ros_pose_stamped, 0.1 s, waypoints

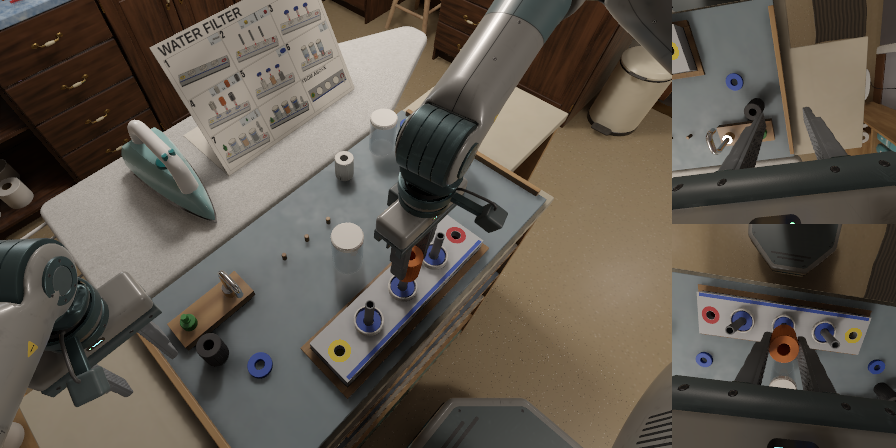R 460 -4 151, 0 0 -100, 1 100 0, 39. L 600 377 176, 0 0 -100, 0 100 0, 58. Base. Camera 304 285 738, 41 -37 -83, -70 -71 -3
right_pose: {position: {x: 0.4602, y: -0.0039, z: 0.1513}, orientation: {x: 0.003, y: 1.000, z: 0.000, w: 0.001}}
right_gripper: {position: 0.0391}
left_pose: {position: {x: 0.6004, y: 0.3765, z: 0.1765}, orientation: {x: 0.000, y: -1.000, z: -0.001, w: 0.000}}
left_gripper: {position: 0.0583}
base: {forward: 0.0000, left: 0.0000, turn_left: 0.000}

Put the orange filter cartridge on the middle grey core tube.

right_pose: {position: {x: 0.4607, y: -0.0044, z: 0.1041}, orientation: {x: 0.005, y: 1.000, z: -0.001, w: 0.002}}
right_gripper: {position: 0.0337}
left_pose: {position: {x: 0.6010, y: 0.3761, z: 0.1762}, orientation: {x: 0.001, y: -1.000, z: 0.000, w: 0.000}}
base: {forward: -0.0002, left: 0.0001, turn_left: 0.001}
